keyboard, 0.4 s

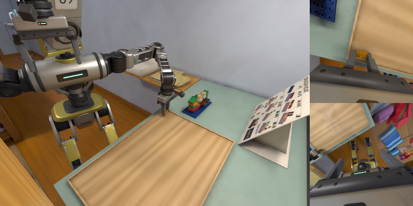R -287 154 436, 0 100 0, -83 0 -56, 110. L 68 531 711, 0 100 0, -58 0 -81, 30. Base. Camera 563, 1 56 83, 100 -1 0

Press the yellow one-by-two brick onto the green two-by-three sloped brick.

L> d27 r48 w5 q5 x30
